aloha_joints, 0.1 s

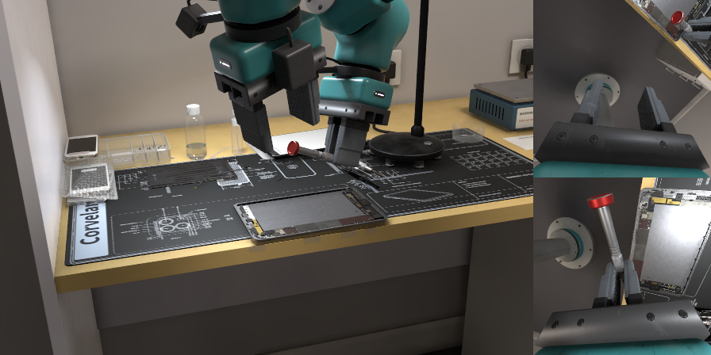R joints -14 63 64 3 61 -75, 743 -33 110, -13 35 -93, 99 1 -14, 10. L joints -14 34 105 -13 34 28, 630 138 216, 16 -25 -96, 6 -96 26, 51. Camera 123 465 393, 80 -48 -37, -53 -85 -4
[-0.240, 0.593, 1.837, -0.235, 0.592, 0.485, 0.54, -0.245, 1.092, 1.118, 0.047, 1.058, -1.313, 0.10]

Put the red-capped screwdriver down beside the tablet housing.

[-0.263, 0.555, 1.966, -0.525, 0.521, 0.667, 0.57, -0.272, 1.178, 1.050, -0.220, 1.042, -0.995, 0.00]
